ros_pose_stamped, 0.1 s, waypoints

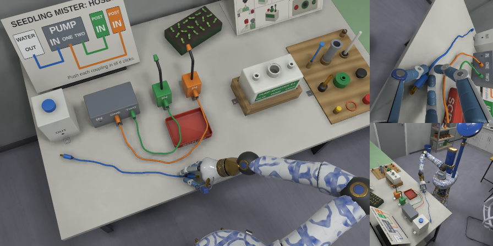R 436 -46 22, 47 61 -64, 88 -27 38, 14, tips 0 -16 147, 13 7 147, -13 8 147. Base. Camera 175 170 1242, 32 -25 -91, -58 -81 2
pose: {position: {x: 0.4358, y: -0.0462, z: 0.0224}, orientation: {x: -0.680, y: -0.597, z: -0.417, w: 0.084}}
gripper: {position: 0.0145}
thumb: {thumb_x: 0.0000, thumb_y: -0.0159, thumb_z: 0.1466}
index: {index_x: 0.0129, index_y: 0.0075, index_z: 0.1467}
middle: {middle_x: -0.0127, middle_y: 0.0079, middle_z: 0.1466}
base: {forward: 0.0000, left: 0.0000, turn_left: 0.000}

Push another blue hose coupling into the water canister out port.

pose: {position: {x: 0.4358, y: -0.0462, z: 0.0324}, orientation: {x: -0.682, y: -0.595, z: -0.417, w: 0.085}}
gripper: {position: 0.0216}
thumb: {thumb_x: 0.0000, thumb_y: -0.0187, thumb_z: 0.1466}
index: {index_x: 0.0161, index_y: 0.0095, index_z: 0.1464}
middle: {middle_x: -0.0162, middle_y: 0.0097, middle_z: 0.1469}
base: {forward: 0.0000, left: 0.0004, turn_left: 0.000}
